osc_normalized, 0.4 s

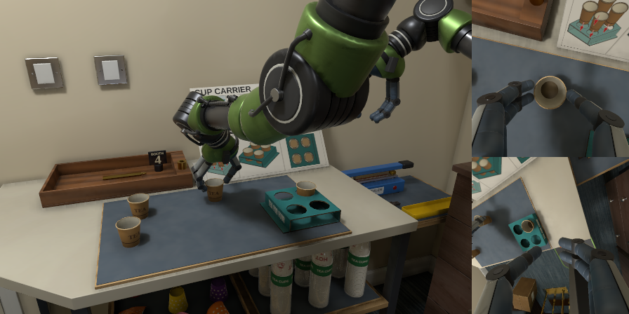R 498 -93 1065, 9 18 -98, -39 -90 -20, 26, tips 0 -22 146, 12 21 146, -12 21 146. L 673 228 882, 39 1 -92, 1 -100 0, 49, tips 0 33 146, 12 -32 147, -12 -33 147. Base. Camera -83 502 1257, 85 -38 -36, -41 -91 -2

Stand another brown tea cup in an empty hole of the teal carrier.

[0.000, 0.000, 0.000, 0.000, 0.000, 0.000, 0.58, 0.000, 0.000, 0.000, 0.000, 0.000, 0.000, 0.000, 0.000, 0.000, -0.001, -0.002, -0.008, 0.000, 0.000, 0.000, 0.59, 0.000, -0.054, -0.013, 0.000, 0.042, -0.006, 0.000, 0.041, -0.006, 0.000, 0.000, 0.000]
